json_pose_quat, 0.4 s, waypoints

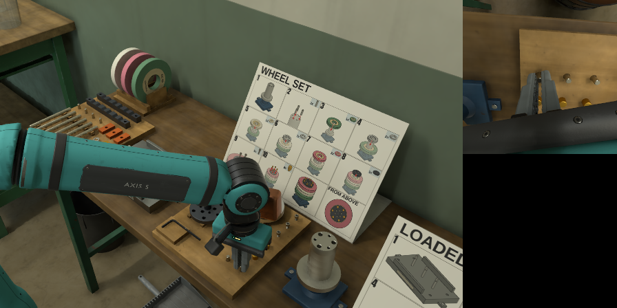R 344 -361 860, 0 0 -100, 0 100 0, 7. Base. Camera -211 -608 1644, 70 34 -62, 44 -90 0
{"arm": {"position": [0.344, -0.361, 0.860], "rotation": [0.001, 0.000, -1.000, 0.001], "gripper": 0.007}, "base": [0.000, 0.000, 0.000]}

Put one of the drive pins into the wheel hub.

{"arm": {"position": [0.357, -0.403, 0.995], "rotation": [0.000, 0.000, -1.000, 0.002], "gripper": 0.000}}
